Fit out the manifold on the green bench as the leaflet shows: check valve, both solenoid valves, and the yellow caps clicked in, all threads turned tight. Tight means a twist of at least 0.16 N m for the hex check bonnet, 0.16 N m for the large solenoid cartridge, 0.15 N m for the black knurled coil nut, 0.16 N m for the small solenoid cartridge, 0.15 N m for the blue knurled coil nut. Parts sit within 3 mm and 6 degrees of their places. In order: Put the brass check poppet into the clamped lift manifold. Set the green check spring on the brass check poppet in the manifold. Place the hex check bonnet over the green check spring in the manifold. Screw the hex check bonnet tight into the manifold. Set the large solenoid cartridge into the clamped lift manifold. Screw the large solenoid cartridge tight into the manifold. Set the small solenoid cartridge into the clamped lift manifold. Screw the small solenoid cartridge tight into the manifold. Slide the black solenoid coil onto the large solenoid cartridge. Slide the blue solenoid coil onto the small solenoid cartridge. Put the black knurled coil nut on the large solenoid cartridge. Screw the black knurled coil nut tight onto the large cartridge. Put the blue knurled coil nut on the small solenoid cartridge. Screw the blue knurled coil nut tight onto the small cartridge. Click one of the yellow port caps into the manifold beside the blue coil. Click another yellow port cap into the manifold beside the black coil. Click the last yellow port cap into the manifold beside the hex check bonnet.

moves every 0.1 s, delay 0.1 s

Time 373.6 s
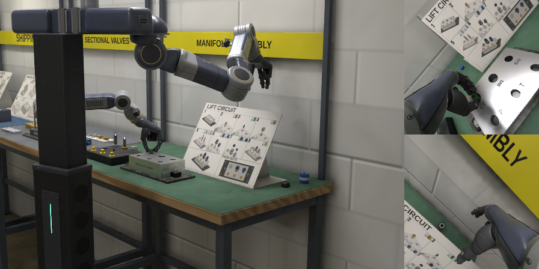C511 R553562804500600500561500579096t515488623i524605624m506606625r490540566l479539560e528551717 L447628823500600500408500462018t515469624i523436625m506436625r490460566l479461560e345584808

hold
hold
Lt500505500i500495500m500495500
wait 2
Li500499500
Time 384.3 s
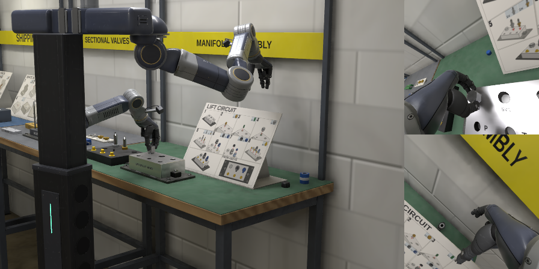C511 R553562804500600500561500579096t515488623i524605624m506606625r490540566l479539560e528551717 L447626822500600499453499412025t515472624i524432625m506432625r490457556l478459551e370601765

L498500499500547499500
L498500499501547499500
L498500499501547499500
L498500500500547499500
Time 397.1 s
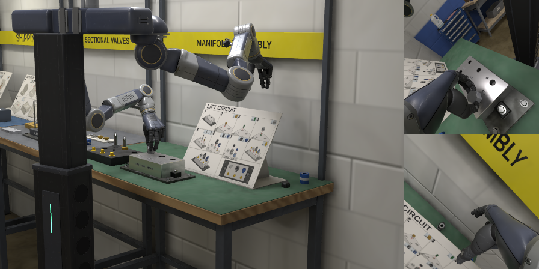C511 R554562804500600500561500579096t515488623i524605624m506606625r490540566l479539560e528551717 L447626823500600500460500592025t515474624i524435625m506434625r489457556l478458551e390593792

L499499499500529499500e495483537
L499499499500529499500e495480537
L499500499500528500500t500488497i500504499m500504498e499478534
L498500499500517500500t500495499i500502499m500502499e500483523
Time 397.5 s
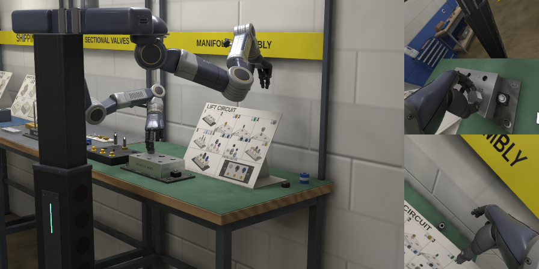C511 R553562804500600500561500579096t515488623i524605624m506606625r490540566l479539560e528551716 L447626823501600500504500600025t515475624i524435625m506435625r489457556l478458551e390586806

L498499499500503500500t500501500i500499500m500499500
L498499499500489500500t500502500i500498500m500498500e492501503
L498500499500478500500t500503500i500497500m500497500
L498500499500465500500t500504500i500496500m500496500
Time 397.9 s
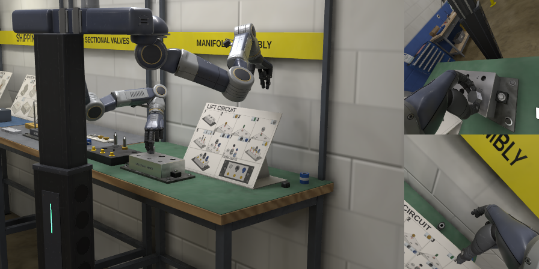C511 R554562804500600500561500579096t515488623i524605624m506606625r490540566l479539560e528551716 L447626823500600500503500600029t515477624i524433625m506433625r489457556l478458551e387583812

L499500499499453500500i500494500m500494500r500501504l501502502
L499499499499448499500i500495500l500501502
L499499499500447500500i500496500r500502507l501502506
L499500499500447500500m500498501l500500504
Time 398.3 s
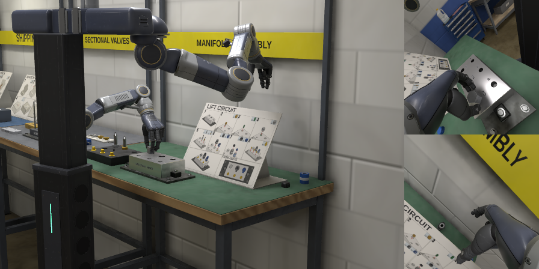C511 R553562804500600500561500579096t515488623i524605624m506606625r490540566l479539560e528551717 L447626822500600499438501578038t515480624i524427625m506427625r490458559l478460553e378592801

L499500499500447500500r500500504l500501502
L499499500500447500500r500500502l500500502
L499499500500447500500r500500502
L499500499500448501500
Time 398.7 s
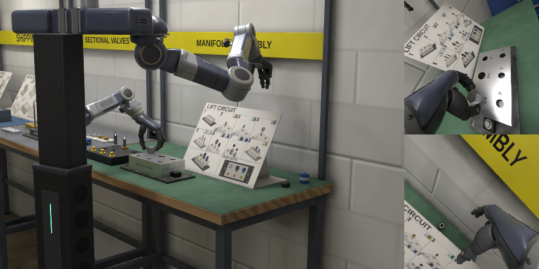C511 R553562804500600500562500579096t515488623i524605624m506606625r490540566l479539560e528551717 L447626823501600499400501509040t515481624i524426625m506425625r490459564l478460557e370600780

L500500499500448501500r500500502l501500501
L500500499501450500500l501500501
L500500499501453500500
L500500499500454501500
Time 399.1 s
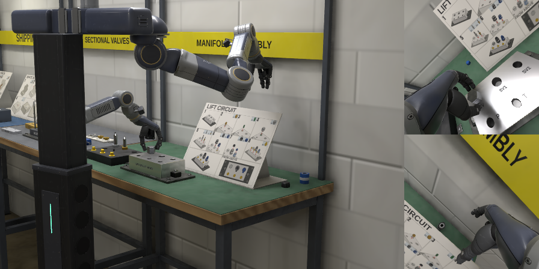C511 R553562804500600500561500579096t515488623i524605624m506606625r490540566l479539560e528551717 L447626822501600499423500437040t515481624i524426625m506425625r490459566l479460559e366601765

L500500500500454501500
L500500500501453501500
L500500500500450501500
L500500500500448501500
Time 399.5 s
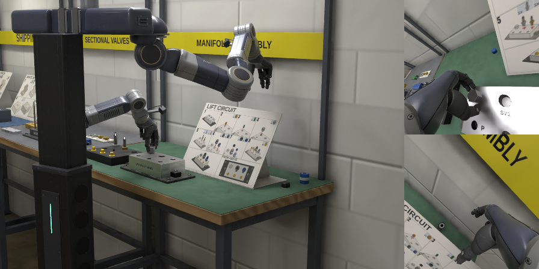C511 R553562804500600500561500579096t515488623i524605624m506606625r490540566l479539560e528551717 L447626822501600499482499402040t515481624i524426625m506425625r490459566l479460559e369601771

L499499500500447501500
L499499499500452501500t500496501i500504501m500505500
L500498499500467501500
L499498499499480501500t500496500i500504500m500505500e524495492
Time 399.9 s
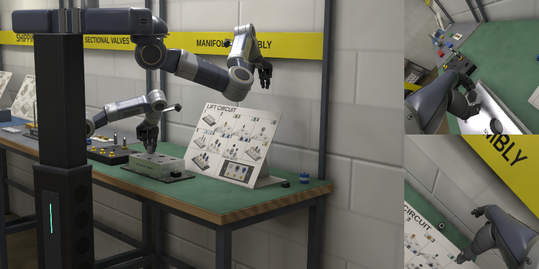C511 R554562804500600500561500579096t515488623i524605624m506606625r490540566l479539560e528551717 L447626823501600500552500415037t515479624i524427625m506428626r490459566l479460559e385597784

L498499500499485500500t500494500i500506500m500505500e522499476
L498500499500487500500t500496499i499503499m500502499e521498474
L498500499500490500500t501491498i499504499m500503499r500500498l500500499e516497482
Lt502486496i499505498m500505497r500500497l500500497
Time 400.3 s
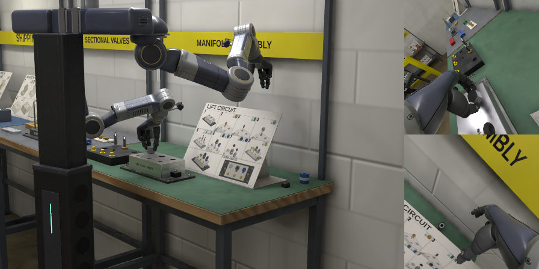C511 R553562804500600500561500579096t515488623i524605624m506606625r490540566l479539560e528551717 L447626823501600500570500429028t515476625i524432625m506432625r490459566l479460559e394596778

Lt501488497m500505498
Lt501490498r500500497
Lr500500497l501499498
L498500500500506500500t501488497i499506499m500505499l501499498
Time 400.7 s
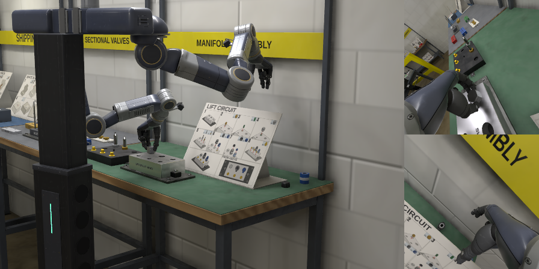C511 R554562804500600500562500579096t515488623i524605624m506606625r490540566l479539560e528551717 L447626823501600500571499430026t515474624i524433625m507433624r490459563l478460556e396595775

L498500500500517500500t502485497r500500497l501499498
L498500500500531500500t501487497l500500498
L498500500500544500500t501486497i499506499r500499497l500500498
L499500500500551500500t501485496i499507498m499505498l500500498
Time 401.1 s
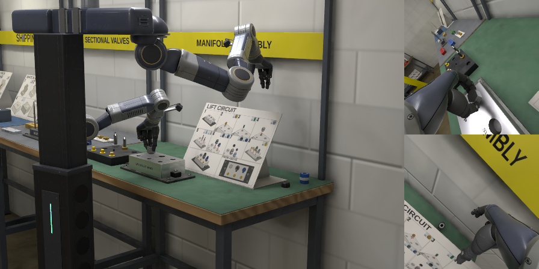C511 R554562804500600500561500579096t515488623i524605624m506606625r490540566l479539560e528551717 L447626822500600499544499410026t515474624i523433625m507433625r490459560l479459553e389598774

L499500500501553499500r500499497l500499498
L499500499501553499500r500499498
L499500499500551499500
L499500499500549499500
